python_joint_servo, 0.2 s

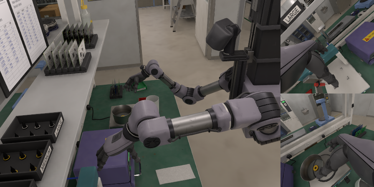R joints 42 24 95 31 -86 65, 674 -363 280, 39 63 -68, 76 -63 -16, 87, tips 15 -8 124, 26 103 125, 5 84 125, -14 82 122, -35 81 109. L joints -22 144 70 -24 48 165, 593 424 482, 0 0 -100, -100 0 0, 96, tips 15 12 123, 26 -105 124, 5 -106 125, -16 -106 122, -40 -102 103. Torso joints 565. Base. Camera 427 962 1083, 11 -84 -53, -99 -8 -9
right.servo_j([0.733, 0.420, 1.664, 0.538, -1.505, 1.128])
right.gripper.move(0.087)
right.move_thumb(0.015, -0.008, 0.124)
right.move_index(0.026, 0.103, 0.125)
right.move_middle(0.005, 0.084, 0.125)
right.move_ring(-0.014, 0.082, 0.122)
right.move_little(-0.035, 0.081, 0.109)
left.servo_j([-0.390, 2.522, 1.230, -0.413, 0.834, 2.876])
left.gripper.move(0.096)
left.move_thumb(0.015, 0.012, 0.123)
left.move_index(0.026, -0.105, 0.124)
left.move_middle(0.005, -0.106, 0.125)
left.move_ring(-0.016, -0.106, 0.122)
left.move_little(-0.040, -0.102, 0.103)
torso.move(0.565)
base.move(0.000, 0.000, 0.000)

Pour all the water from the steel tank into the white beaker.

right.servo_j([0.781, 0.287, 1.506, 0.327, -1.428, 1.190])
right.gripper.move(0.085)
right.move_thumb(0.015, -0.008, 0.125)
right.move_middle(0.005, 0.079, 0.125)
right.move_ring(-0.014, 0.077, 0.122)
right.move_little(-0.034, 0.076, 0.109)
left.servo_j([-0.390, 2.521, 1.230, -0.412, 0.833, 2.875])
